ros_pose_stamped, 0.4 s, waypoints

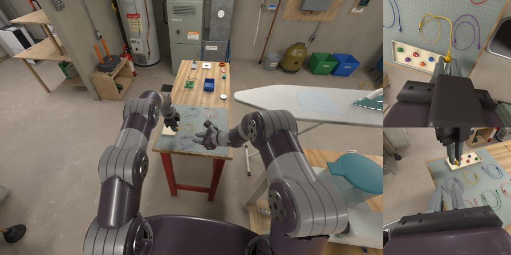R 524 49 134, 37 72 -59, 93 -29 22, 24. L 621 180 85, 15 -14 -98, -99 -9 -13, 18. Camera 21 10 792, 65 8 -75, 13 -99 0
right_pose: {position: {x: 0.5244, y: 0.0486, z: 0.1342}, orientation: {x: -0.689, y: -0.567, z: -0.414, w: 0.179}}
right_gripper: {position: 0.0237}
left_pose: {position: {x: 0.6206, y: 0.1800, z: 0.0849}, orientation: {x: 0.732, y: -0.674, z: 0.103, w: 0.003}}
left_gripper: {position: 0.0185}

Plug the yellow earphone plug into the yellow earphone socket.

right_pose: {position: {x: 0.5164, y: 0.0346, z: 0.1376}, orientation: {x: -0.694, y: -0.574, z: -0.398, w: 0.174}}
left_pose: {position: {x: 0.6407, y: 0.1204, z: 0.0738}, orientation: {x: 0.891, y: -0.444, z: 0.093, w: 0.017}}
left_gripper: {position: 0.0004}
